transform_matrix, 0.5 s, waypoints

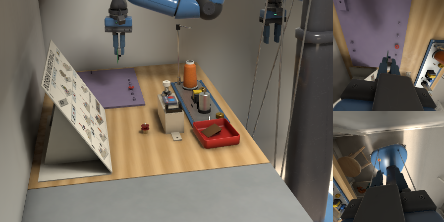R 247 -37 951, -1 0 -100, -8 -100 0, 36. L 246 599 984, 0 4 -100, -32 -95 -4, 12. Base. Camera -1376 989 1480, 86 -30 -41, -34 -94 -3
right matrix: 0.997 -0.078 -0.007 0.247 -0.078 -0.997 0.000 -0.037 -0.007 0.001 -1.000 0.951; gripper: 0.036
left matrix: 0.948 -0.318 -0.002 0.246 -0.318 -0.947 0.041 0.599 -0.015 -0.038 -0.999 0.984; gripper: 0.012
base: 0.000 0.000 0.000

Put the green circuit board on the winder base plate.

right matrix: 0.997 -0.078 -0.002 0.242 -0.078 -0.997 0.004 -0.038 -0.002 -0.004 -1.000 0.952
left matrix: 0.948 -0.318 0.006 0.240 -0.318 -0.947 0.042 0.598 -0.008 -0.042 -0.999 0.986; gripper: 0.009
base: -0.072 -0.040 0.241
